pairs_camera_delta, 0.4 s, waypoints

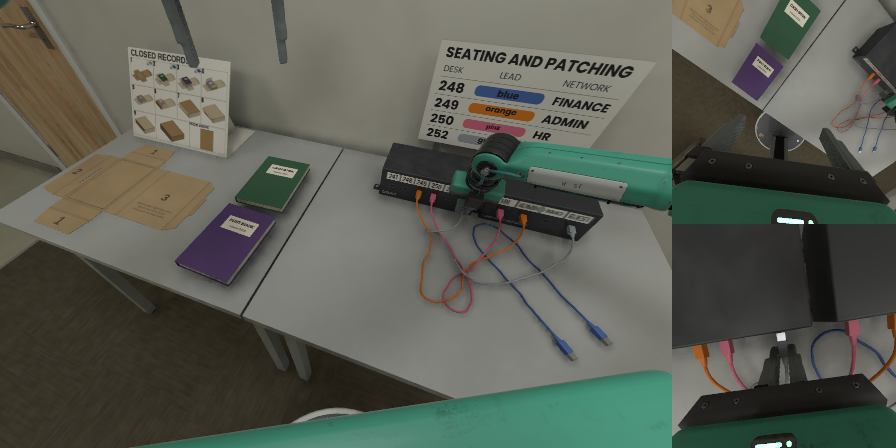R 339 -41 748, 8 46 89, 94 26 -22, 13. L -134 -232 382, 0 66 75, 99 -9 8, 110. Base. Camera 585, 0 -66 -75

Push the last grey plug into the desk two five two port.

R: position x=+5 y=-10 z=+9 rotation rx=+0.1 ry=+0.0 rz=+0.0 grip=-13 | L: rotation rx=+0.1 ry=+0.0 rz=+0.0 | base forward=+0 left=+0 turn_left=+0.0
